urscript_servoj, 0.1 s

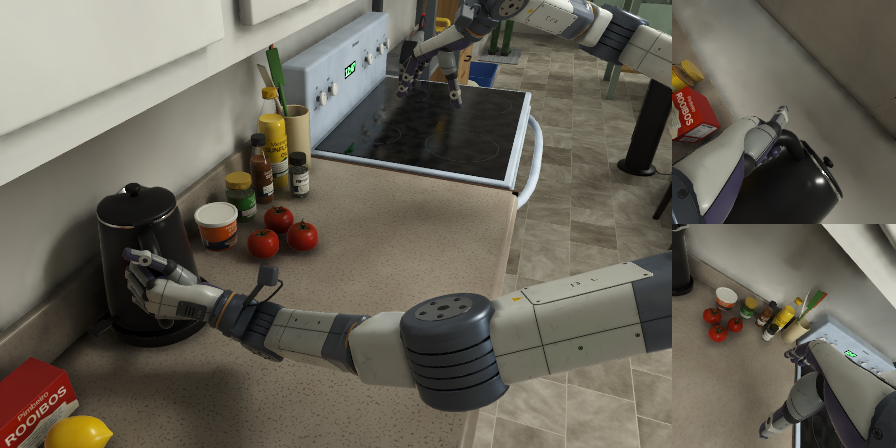R joints 100 28 -76 92 -114 91 -120, 622 -84 1220, 0 0 -100, 100 0 0, 96, tips 15 -12 123, 21 106 124, 4 106 125, -13 107 122, -28 104 102. L joints 71 40 -102 48 128 56 59, 809 447 1098, 91 -30 28, -25 -95 -21, 0, tips 57 -99 79, 22 -46 80, 5 -47 79, -12 -46 74, -29 -48 71. Torso joints 755. Base. Camera 208 812 1560, 48 -69 -54, -82 -58 0
servoj([1.7410, 0.4926, -1.3239, 1.5997, -1.9858, 1.5897, -2.0910]) # right
rq_move(0) # right
set_thumb([0.015, -0.012, 0.123]) # right
set_index([0.021, 0.106, 0.124]) # right
set_middle([0.004, 0.106, 0.125]) # right
set_ring([-0.013, 0.107, 0.122]) # right
set_little([-0.028, 0.104, 0.102]) # right
servoj([1.2312, 0.7000, -1.7845, 0.8411, 2.2415, 0.9805, 1.0338]) # left
rq_move(255) # left
set_thumb([0.057, -0.099, 0.079]) # left
set_index([0.022, -0.046, 0.080]) # left
set_middle([0.005, -0.047, 0.079]) # left
set_ring([-0.012, -0.046, 0.074]) # left
set_little([-0.029, -0.048, 0.071]) # left
set_torso([0.755])
set_base([0.000, 0.000, 0.0000])

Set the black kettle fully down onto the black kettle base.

servoj([1.7415, 0.5011, -1.3214, 1.6132, -1.9842, 1.5919, -2.0862]) # right
servoj([1.2092, 0.6808, -1.7746, 0.8147, 2.2276, 1.0049, 1.0622]) # left
set_index([0.022, -0.047, 0.078]) # left
set_middle([0.005, -0.048, 0.077]) # left
set_ring([-0.012, -0.047, 0.073]) # left
set_little([-0.029, -0.048, 0.072]) # left
